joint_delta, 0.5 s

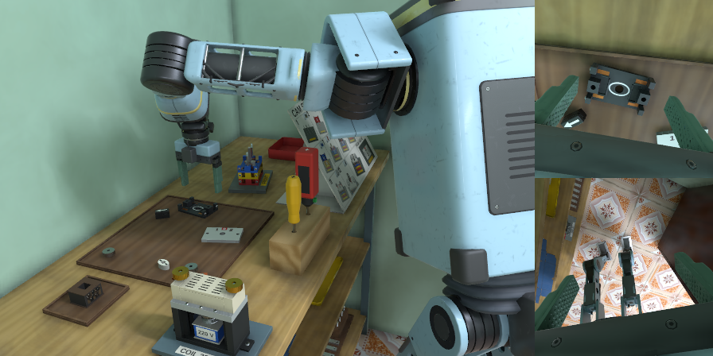R joints 102 37 -57 131 -76 115 -85, 330 -156 301, 0 0 -100, 0 -100 0, 110. L joints -39 108 30 93 98 -60 -26, 425 530 75, 1 0 -100, -65 -76 0, 99. Torso joints 458. Base. Camera -723 545 572, 91 -15 -39, -18 -98 -4

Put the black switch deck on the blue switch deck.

L471491488484495532461500 B500500500
